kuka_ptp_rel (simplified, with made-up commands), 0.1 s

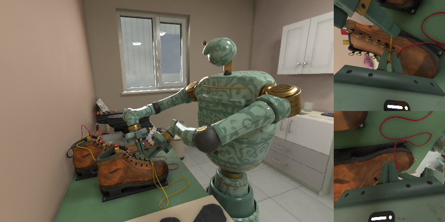R joints 61 51 -58 101 -121 100 102, 468 -211 883, -9 41 -91, -99 0 10, 4. L joints 77 -13 -103 90 55 -116 52, 456 -152 887, 79 -8 -60, -60 5 -80, 12. Torso joints 298. Base. Camera 710 511 1280, -47 -85 -22, -87 49 -3

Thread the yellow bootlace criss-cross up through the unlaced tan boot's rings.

R: PTP_REL {A1 1.95, A2 0.18, A3 -1.71, A4 1.11, A5 -1.74, A6 1.12, A7 -3.01}
R: GRIP(0.0)
L: PTP_REL {A1 -0.24, A2 0.21, A3 0.53, A4 1.35, A5 0.86, A6 -1.99, A7 0.90}
